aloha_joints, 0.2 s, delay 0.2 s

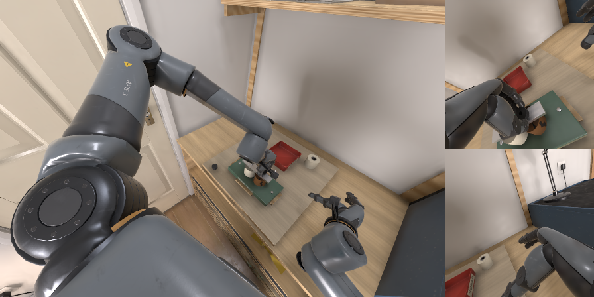R joints 3 44 -50 131 -32 -81 145, 496 -140 166, 71 39 -58, 48 -88 1, 96, tips 17 -13 122, 29 106 123, 6 107 125, -13 40 67. L joints 101 63 -112 117 -126 44 -97, 498 95 131, -1 1 -100, -98 21 1, 21, tips 16 -27 123, 25 -66 124, 6 -65 124, -13 -40 65. Torso joints 675. Base. Camera 116 44 639, 57 37 -73, 55 -84 0
[1.769, 1.099, -1.952, 2.044, -2.195, 0.776, -1.699, 0.22, 0.016, -0.027, 0.123, 0.025, -0.066, 0.124, 0.006, -0.065, 0.124, -0.013, -0.040, 0.065, 0.049, 0.766, -0.877, 2.291, -0.559, -1.406, 2.530, 1.00, 0.017, -0.013, 0.122, 0.029, 0.106, 0.123, 0.006, 0.107, 0.125, -0.013, 0.040, 0.067, 0.675, 0.000, 0.000, 0.000]

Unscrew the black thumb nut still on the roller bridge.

[1.704, 0.818, -1.813, 1.862, -2.003, 1.422, -0.950, 0.06, 0.020, -0.056, 0.113, 0.024, -0.052, 0.120, 0.006, -0.051, 0.118, -0.013, -0.040, 0.061, 0.051, 0.765, -0.877, 2.291, -0.558, -1.408, 2.529, 1.00, 0.017, -0.013, 0.122, 0.029, 0.106, 0.124, 0.006, 0.107, 0.125, -0.013, 0.040, 0.067, 0.674, 0.000, 0.000, 0.000]
